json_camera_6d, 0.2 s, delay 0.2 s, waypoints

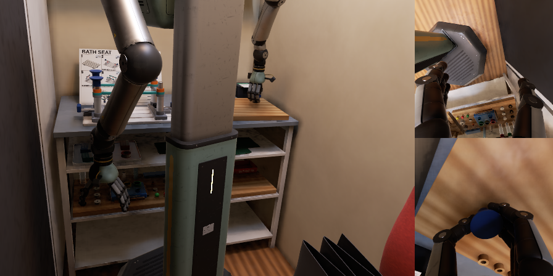R 260 -212 1838, -5 93 36, -51 28 -81, 26, tips 0 -20 143, 23 16 145, 0 23 146, -23 16 145. L -347 216 1156, -8 94 34, -100 -9 1, 126, tips 0 76 145, 23 -74 147, 0 -74 147, -23 -74 147. Base. Camera 1301, 6 -93 -35
{"right": {"position": [0.260, -0.212, 1.838], "rotation": [0.857, 0.223, -0.464, -0.513, 0.283, -0.811], "gripper": 0.026, "thumb": [0.000, -0.020, 0.143], "index": [0.023, 0.016, 0.145], "middle": [0.000, 0.023, 0.146], "ring": [-0.023, 0.016, 0.145]}, "left": {"position": [-0.347, 0.216, 1.156], "rotation": [-0.044, 0.333, -0.942, -0.996, -0.090, 0.015], "gripper": 0.126, "thumb": [0.000, 0.076, 0.145], "index": [0.023, -0.074, 0.147], "middle": [0.000, -0.074, 0.147], "ring": [-0.023, -0.074, 0.147]}, "base": [0.000, 0.000, 0.000]}

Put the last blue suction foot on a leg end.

{"right": {"position": [0.260, -0.215, 1.836], "rotation": [0.858, 0.219, -0.465, -0.511, 0.276, -0.814], "gripper": 0.012, "thumb": [0.000, -0.014, 0.141], "index": [0.023, 0.014, 0.145], "middle": [0.000, 0.012, 0.143], "ring": [-0.023, 0.014, 0.145]}, "left": {"position": [-0.347, 0.216, 1.156], "rotation": [-0.046, 0.333, -0.942, -0.996, -0.089, 0.017], "gripper": 0.126, "thumb": [0.000, 0.076, 0.145], "index": [0.023, -0.074, 0.147], "middle": [0.000, -0.074, 0.147], "ring": [-0.023, -0.074, 0.147]}, "base": [0.000, 0.000, 0.001]}
